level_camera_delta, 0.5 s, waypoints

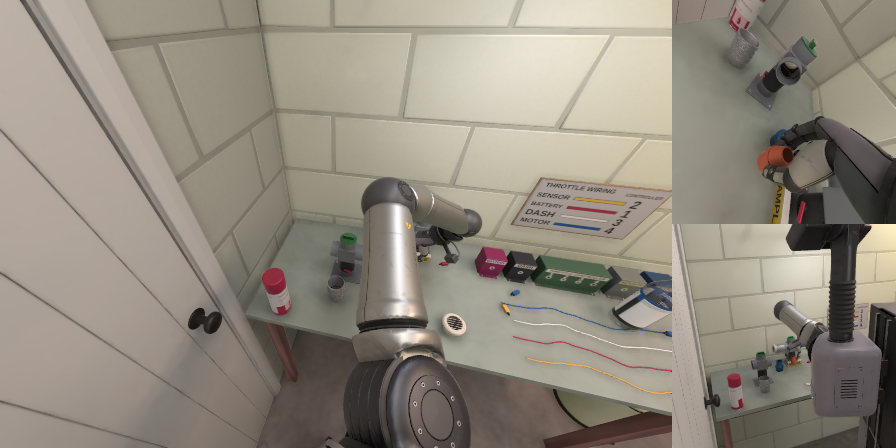R 228 564 481, -1 100 -1, -86 0 50, 26, tips 13 20 104, 18 58 105, 3 59 105, -11 51 102. Base. Head -57 41. Camera 641, 0 66 75, 100 0 0

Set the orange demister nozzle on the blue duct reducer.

R442470556501450500485t504534485i499479492m501487495r500500500 B500500500
